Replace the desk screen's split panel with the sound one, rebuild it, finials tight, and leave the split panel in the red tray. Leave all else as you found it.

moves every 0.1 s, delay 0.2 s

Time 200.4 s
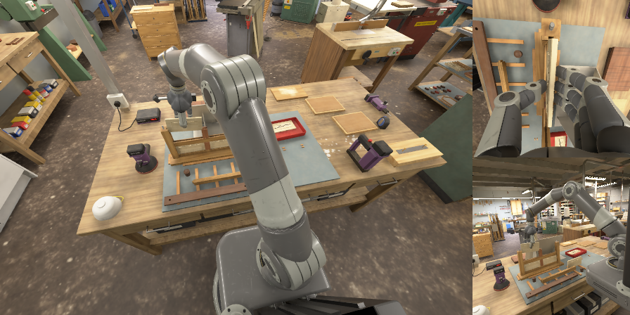C553 R439644409491599507480491598008t500481676i530513678m500513678r470513678e497549325 E489553

R498513500501500495500
R499519499
R501525500
R501524500
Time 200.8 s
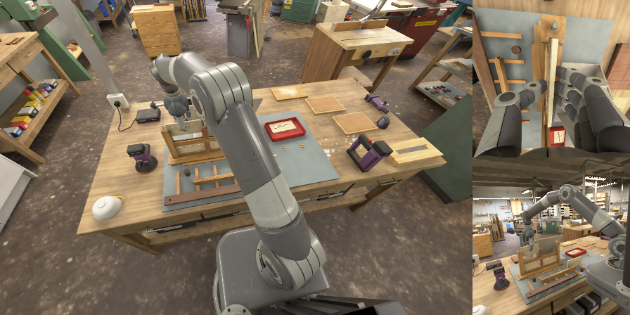C553 R438651409499600508479492597008t500481676i530513678m500513678r470513678e493553326 E489553

R500519500
R500513499
R500509500
R500504500
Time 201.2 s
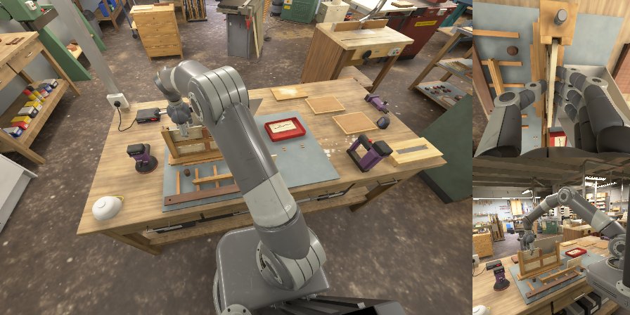C553 R438659409499600508479492597008t500481676i530513678m500513678r470513678e492555328 E489553

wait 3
R501501500t500510496i500495498m500495498r500495498
Rt500499500i500499500m500499500r500499500
Rt500498500i500501500m500501500r500502500
Rt500497500i500503500m500503500r500503500
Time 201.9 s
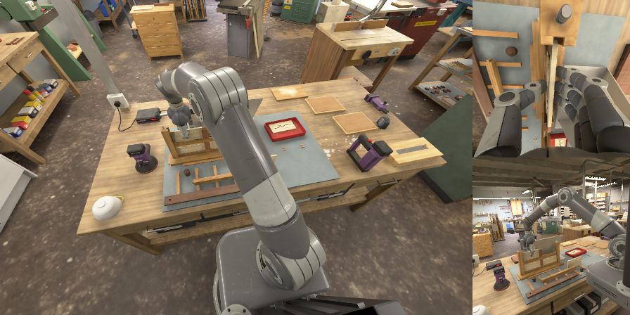C553 R438661409498600508479492597009t500481676i530513678m500513678r470513678e491555328 E489553

Rt500497500i500504500m500504500r500504500
Rt500492500i500511500m500510500r500510500
Ri500511500m500510500r500510500
R500499500t500495500i500508500
